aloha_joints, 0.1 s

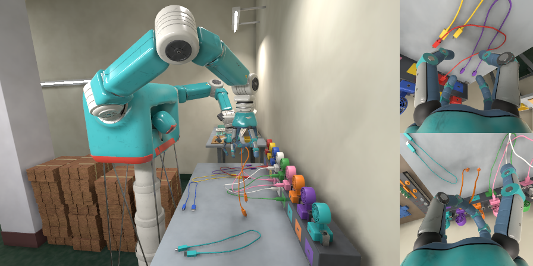R joints 112 45 -108 96 117 -66 33, 460 -134 271, -1 0 -100, 88 48 -1, 0, tips 0 -3 109, 75 0 122, 0 4 109, -75 0 122. L joints 86 65 -106 120 73 -63 76, 397 287 123, 11 11 -99, -99 1 -11, 60, tips 0 37 123, 36 0 123, 0 -37 124, -36 0 123. Torso joints 518. Base. Camera 466 -827 465, -22 96 -19, 97 22 -5
[1.494, 1.132, -1.852, 2.093, 1.282, -1.092, 1.333, 0.48, 0.000, 0.037, 0.123, 0.036, 0.000, 0.123, 0.000, -0.037, 0.124, -0.036, 0.000, 0.123, 1.960, 0.783, -1.883, 1.683, 2.048, -1.150, 0.578, 0.00, 0.000, -0.003, 0.109, 0.075, 0.000, 0.122, 0.000, 0.004, 0.109, -0.075, 0.000, 0.122, 0.518, 0.000, 0.000, 0.000]

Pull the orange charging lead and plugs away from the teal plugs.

[1.495, 1.133, -1.851, 2.094, 1.283, -1.092, 1.332, 0.48, 0.000, 0.037, 0.123, 0.036, 0.000, 0.123, 0.000, -0.036, 0.123, -0.036, 0.000, 0.123, 1.972, 0.762, -1.948, 1.815, 1.996, -1.027, 0.786, 0.00, 0.000, 0.016, 0.087, 0.075, 0.000, 0.122, 0.000, -0.024, 0.073, -0.076, 0.000, 0.121, 0.517, 0.000, 0.000, 0.000]
